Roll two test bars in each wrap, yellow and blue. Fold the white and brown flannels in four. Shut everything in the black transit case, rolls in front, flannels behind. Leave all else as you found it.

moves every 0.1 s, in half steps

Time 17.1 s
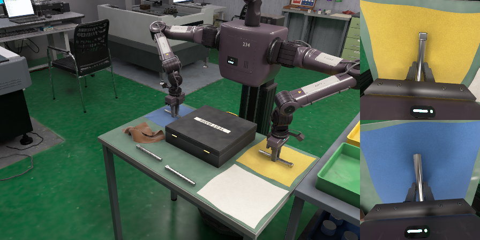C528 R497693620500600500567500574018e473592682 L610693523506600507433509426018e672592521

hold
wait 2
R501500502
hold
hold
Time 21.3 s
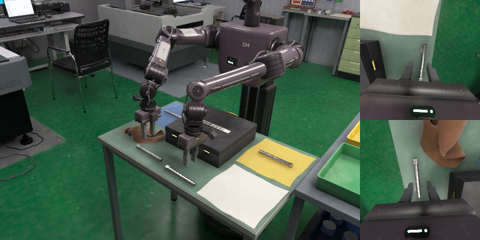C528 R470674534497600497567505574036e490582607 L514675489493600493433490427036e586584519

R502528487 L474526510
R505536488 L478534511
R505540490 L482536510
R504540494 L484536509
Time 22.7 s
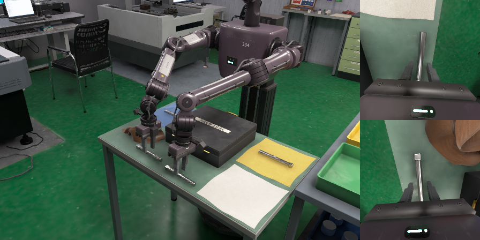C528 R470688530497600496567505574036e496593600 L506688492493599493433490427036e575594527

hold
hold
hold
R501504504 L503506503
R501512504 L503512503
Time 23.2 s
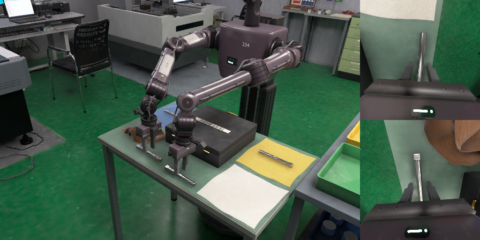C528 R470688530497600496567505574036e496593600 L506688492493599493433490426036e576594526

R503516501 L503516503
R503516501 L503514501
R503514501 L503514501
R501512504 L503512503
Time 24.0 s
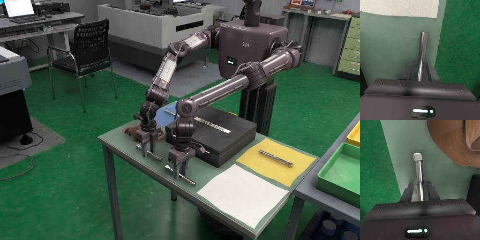C528 R470694529497600496567505574036e499598598 L505694491493599493433490426036e574598528

hold
hold
R504498507500500500473 L505498503500500500473
hold
R502498506
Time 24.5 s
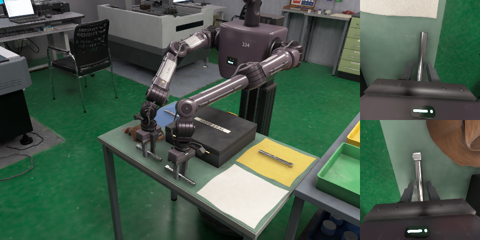C528 R470694529497600496567505574030e499598598 L505694491493600493433490426036e574598529

L506498504
hold
hold
hold
hold
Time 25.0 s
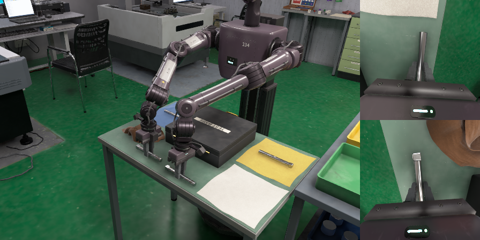C528 R470694529497600496567505574018e499598598 L505694491493600493433490427018e574598528

R502482506 L506488504
R502466508 L508476504
R501454508 L509462503
R502448512 L513460506
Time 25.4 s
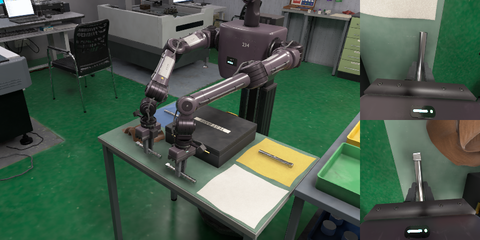C528 R469689529497600496567505574018e496594600 L506690491493600493433490427018e576595526

R502446512 L516458503
R500450515 L516458503500498500500
R500456515 L518462503
R497460516 L520468502
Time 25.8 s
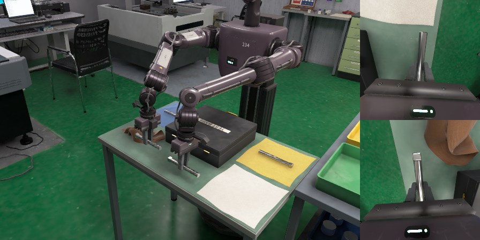C528 R469678531496600496567505574018e493587604 L509682491493599492434490426018e580590522

R494468521 L528470497
R489472531 L539470492
R484474543 L553472483
R479474553 L565472475
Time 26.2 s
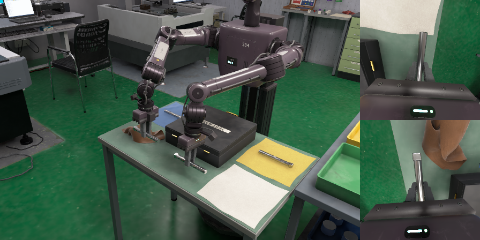C528 R466672537497600496567505574018e487582610 L516676489493599492433490426018e590585517

R476478562 L578474469
R475478567 L586476466
R478480568 L586478468
R480484569e475484554 L585480471e568486482
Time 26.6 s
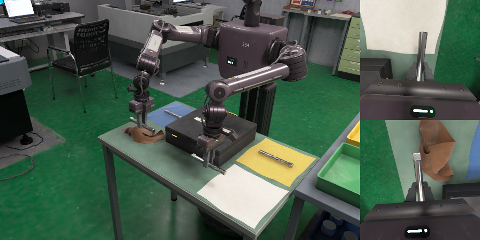C528 R461668551496600496567505574018e479578624 L534671481493599492434490426018e607581510

R487488565 L579486479e561488489
R494492561 L574490489e558494492
R504496558 L570494501e557498494
R510498558 L566498508e558500496
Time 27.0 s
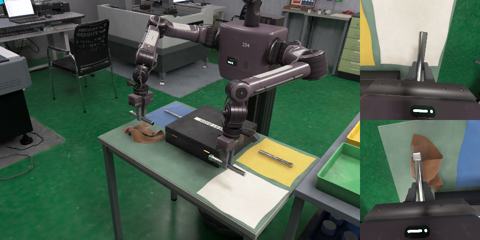C528 R459667564497600496567505574018e474575637 L550670478493599492433490426018e623579508

R517500560 L569502518e563504499
R523502564 L573502525e564502503
R528506569 L577504530
R531506570 L576506534
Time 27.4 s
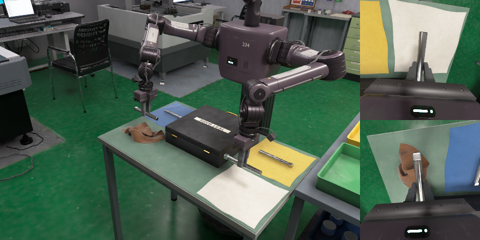C528 R464668577496600496567505574018e471576651 L566671482493599492433490426018e639580508

R534508567 L576508539
R537510564 L570510542
R538510559 L563510545
R539510557e503506541 L557510547
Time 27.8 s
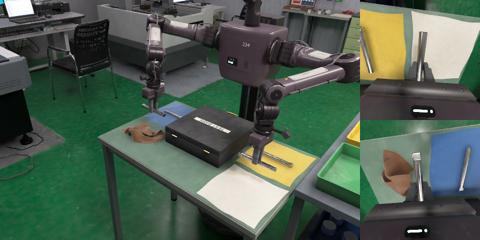C528 R471671591496600496567505574018e471578664 L581674491493599492433490426018e655584512

R542514554e503506537 L553510552
R544518551e503512535 L549514556
R546524552e503516535 L550518557
R546526552e505518534 L553520559
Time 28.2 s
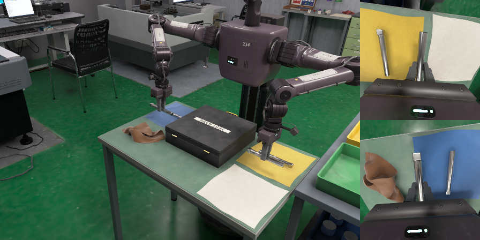C528 R481676602497600496567505574018e472581673 L592677503493599492433490426018e667588518

R543528549e505518528 L550522557
R539528544e504516526 L544522551
R530528534 L536522539
R521528527 L526520527
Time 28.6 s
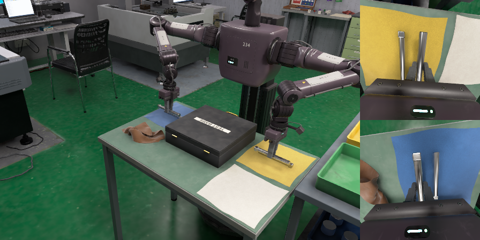C528 R489682612497600496567505574018e473585679 L602683513493599492433490426018e677593525

R514524517 L514520517
R509522510 L507522510
R504522507e498518501 L507522508
R504522507 L506520506
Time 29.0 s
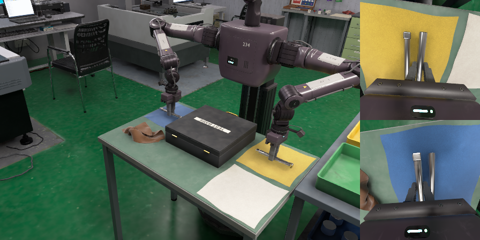C528 R491688614497600496567505574018e473588680 L604688516493599492433490426018e678594526

R504520507 L506518506
R504516505 L504516505
R503510503 L501510504
R503506501e499508498 L501506502
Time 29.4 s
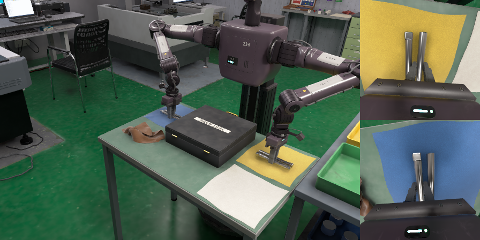C528 R492692615497600496567505574018e472590679 L605692517493599492433490426018e677594526

R501502502e501510502
hold
hold
hold
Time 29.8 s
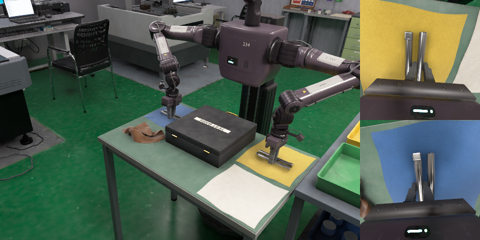C528 R492693615497600496567505574018e473591680 L605693517493599492433490426018e677594526

hold
hold
R500498500
R499498498 L498498501
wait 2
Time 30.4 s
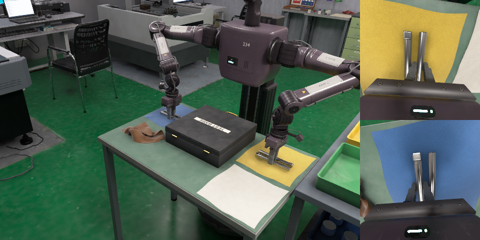C528 R492693614497600496567505574018e472591679 L604693516493599492433490426018e677594525

hold
R501498502500500500510 L503498501500500500510
R501498502500500500505 L501498502500500500505
hold
hold
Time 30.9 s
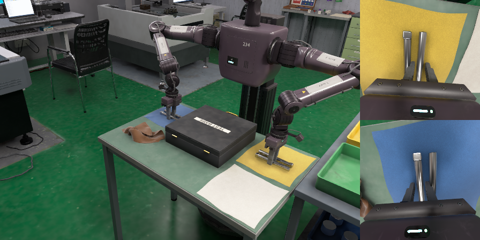C528 R492693614497600496567505574028e472591679 L604693516493599493433490426028e677594525

hold
hold
L503498501
R501494502 L503492501
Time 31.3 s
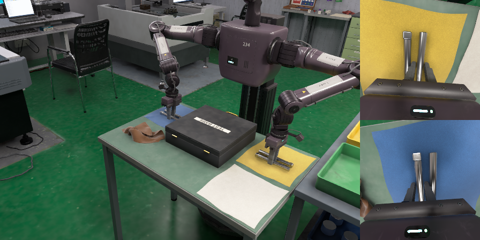C528 R492693614497600496567505574023e472591679 L605693517493600493433490426023e677594525

R503486503 L501486502
R503480503 L501480504502500499500
R501476504 L503476503503500497500
R501478502502500499500 L503478503
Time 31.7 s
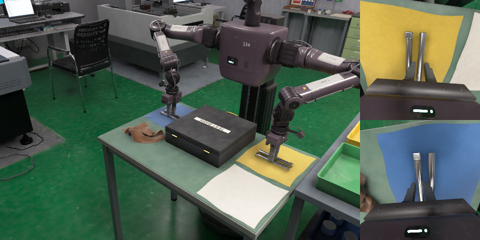C528 R492689615497600496567505574023e473590681 L605689517495600494433492426023e677594526

R503484503501500497511 L504484505503500497511
R506490504501500497500 L504492507505500496500
R507496508503500497531 L506496506505500496531
R507500510 L509498510505500496500
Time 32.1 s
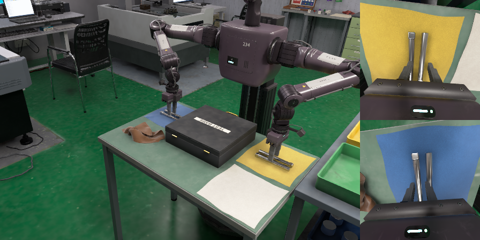C528 R493687615499600498567502574034e473589681 L606687518497600497433496426048e677593525

R510500511504500499537 L510498511504500494523
R509498510 L507498510
R506498506501500497500 L504500507503500497500
R502500506 L504502505
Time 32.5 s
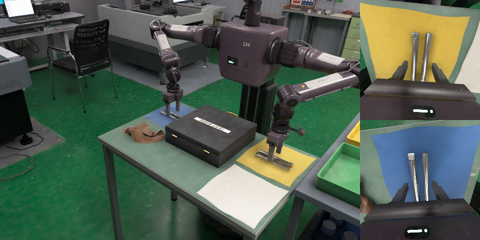C528 R494687617500600500567500574064e473590681 L607687520500600500433500426064e676593524

R501502504500500500500
R501504502 L501502502
R501506502 L501506502
R501510502 L503510501
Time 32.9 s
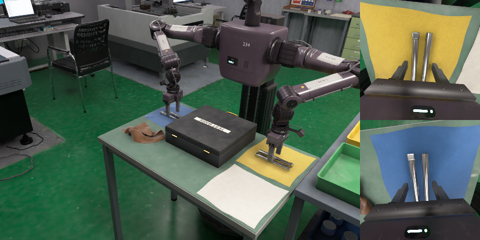C528 R494688617500600500567500574064e473590681 L607688520500600500433500426064e676593524

R503512501 L503512501
R501516502 L501516502
R501518502 L501518502
R500516500 L501514502
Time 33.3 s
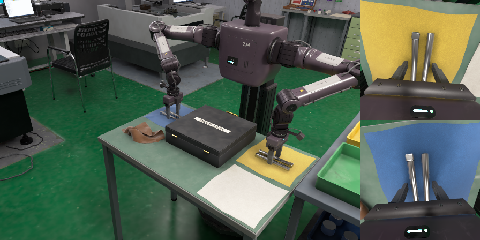C528 R495692617500600500567500574064e473591680 L607692520500600500433500426064e675593523

R500510500 L500510500
R501504502
hold
hold
R501500502500500500492 L501498502500500500492
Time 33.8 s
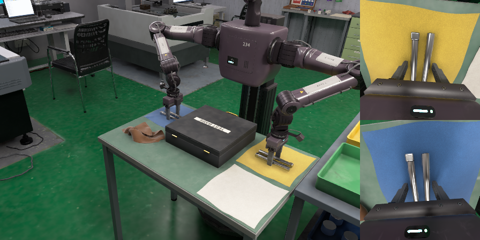C528 R494693617500600500567500574064e472592680 L607693520500600500433500426064e674593523

hold
hold
hold
hold
hold
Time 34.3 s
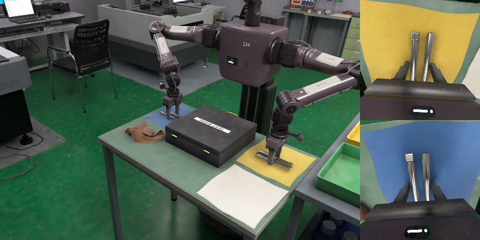C528 R494693617500600500567500574056e472592680 L607693520500600500433500426056e674593523

R501498502500500500495 L501500502500500500495
hold
hold
hold
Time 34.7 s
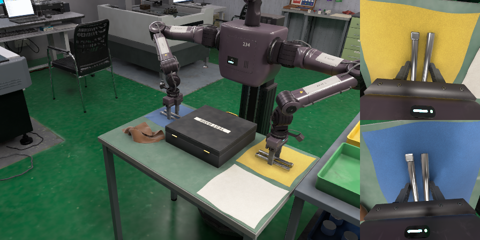C528 R494693617500600500567500574051e472592680 L607693520500600500433501426051e674593523

R503500501500500500495 L501498502500500500495
hold
hold
R501498502
